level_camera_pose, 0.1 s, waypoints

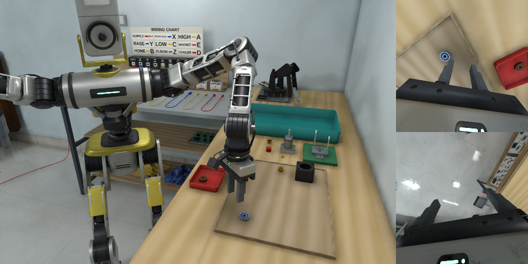R -483 270 545, 0 100 0, 97 0 22, 110. L 94 505 674, 0 100 1, -44 -1 90, 39. Base. Camera 1369, -1 42 91, 100 3 0
R379568386500600500597500522110 L524626419500600501456499590039 B500500500

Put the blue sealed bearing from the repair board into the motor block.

R379567386500600500597500522110 L529630409500600500457500590039
